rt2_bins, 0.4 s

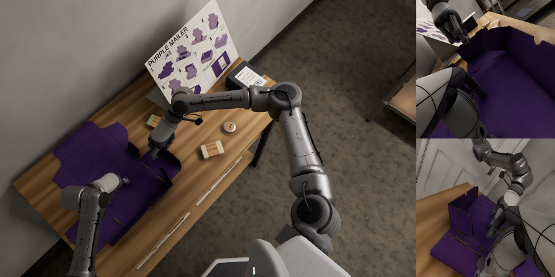R 634 -183 74, -1 19 -98, -2 98 19, 24, tips 15 25 123, 16 83 124, 7 47 80, -11 44 72. L 657 32 17, 1 -1 -100, -8 100 -1, 52, tips 11 -3 133, 16 -96 135, 7 -47 79, -11 -43 70. Base. Camera 170 114 1303, 27 -33 -90, -74 -67 2

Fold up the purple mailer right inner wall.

0 128 107 136 120 128 128 191 127 124 128 128 128 128 128 128 128 128 128 128 128 128 128 128 128 128 136 128 128 128 128 128 128 128 128 128 128 128 128 128 128 128
